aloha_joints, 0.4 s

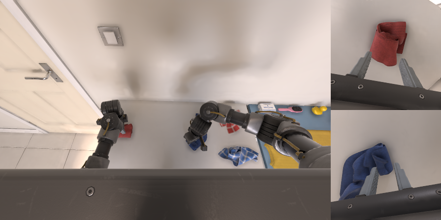R joints 40 23 -78 89 -74 -43 114, 376 -150 825, -2 3 -100, -48 88 3, 34. L joints 7 1 -9 90 20 -96 89, 452 243 847, 0 0 -100, 98 17 0, 60. Torso joints 939. Base. Head 0 60. Camera 117 0 1618, 50 0 -87, 0 -100 0
[0.117, 0.020, -0.153, 1.567, 0.348, -1.683, 1.548, 0.55, 0.697, 0.409, -1.360, 1.545, -1.293, -0.743, 1.996, 0.31, 0.939, 0.000, 0.000, 0.000, -0.001, 1.046]

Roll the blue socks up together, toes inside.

[0.117, 0.019, -0.151, 1.566, 0.348, -1.682, 1.547, 0.55, 0.713, 0.382, -1.404, 1.557, -1.312, -0.773, 2.065, 0.31, 0.939, 0.000, 0.000, 0.000, 0.000, 1.046]
